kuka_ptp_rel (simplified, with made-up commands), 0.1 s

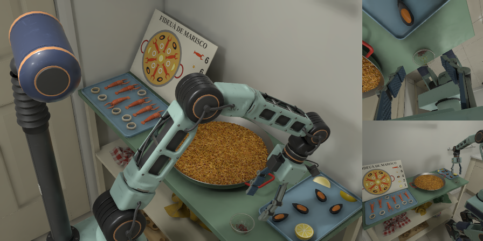R joints 9 31 -11 91 7 84 1, 422 -102 888, -41 18 -90, -39 -92 0, 88. Torso joints 230. Base. Camera -303 -703 1898, 47 63 -61, 80 -60 0

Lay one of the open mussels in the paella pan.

PTP_REL {A1 -0.29, A2 -1.20, A3 0.09, A4 0.96, A5 -0.53, A6 -3.65, A7 -0.81}
